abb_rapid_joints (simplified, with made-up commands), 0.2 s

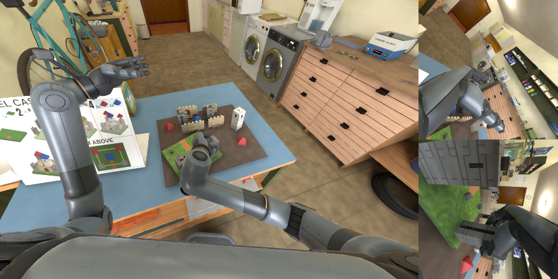R joints 24 14 -66 111 -33 -91 10, 484 17 108, 53 -58 -62, 75 66 2, 44, tips 13 17 123, 26 77 125, 6 78 125, -13 42 57. L joints 11 22 24 132 70 -68 78, 548 240 395, 27 -96 3, -95 -26 15, 96, tips 17 13 122, 29 -106 123, 6 -107 125, -18 -107 121. Torso joints 774. Base. Head 3 52. Camera 125 4 591, 62 4 -78, 6 -100 0
T_ROB_R: MoveAbsJ [23.7,14.0,-66.2,110.8,-32.7,-91.1,10.5], v10, fine, tool0;
T_ROB_R: g_MoveTo 43.9;
T_ROB_R: Set_thumb [13.5,17.1,123.2];
T_ROB_R: Set_index [26.3,77.2,124.8];
T_ROB_R: Set_middle [5.6,77.8,124.7];
T_ROB_R: Set_ring [-13.5,42.1,57.1];
T_ROB_L: MoveAbsJ [11.5,21.9,23.8,132.2,69.9,-68.5,78.0], v10, fine, tool0;
T_ROB_L: g_MoveTo 96.0;
T_ROB_L: Set_thumb [16.9,12.6,122.0];
T_ROB_L: Set_index [29.1,-106.0,123.5];
T_ROB_L: Set_middle [5.6,-106.9,124.6];
T_ROB_L: Set_ring [-18.0,-107.0,121.0];
Set_torso [774.4];
Set_base [0.0,0.0,0.0];
Set_head [3.3,51.6];

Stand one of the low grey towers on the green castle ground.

T_ROB_R: g_MoveTo 54.2;
T_ROB_R: Set_thumb [16.5,12.1,123.2];
T_ROB_R: Set_index [27.1,81.9,124.8];
T_ROB_R: Set_middle [5.6,82.4,124.6];
T_ROB_R: Set_ring [-13.5,41.3,61.5];
